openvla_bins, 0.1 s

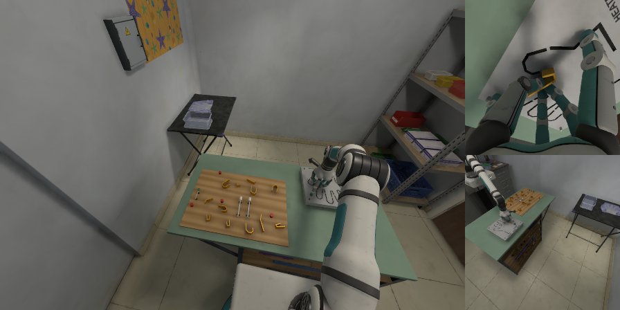R 511 173 1011, 4 72 69, 92 25 -32, 1, tips 0 -6 146, 90 -29 145, 5 7 146, -6 8 148, -89 -29 145. Base. Head 11 44. Camera 1714, 0 -72 -70

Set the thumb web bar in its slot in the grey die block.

128 128 128 128 128 128 12 128 128 128 128 128 128 128 128 128 128 128 128 128 128 128 128 128 128 128 128
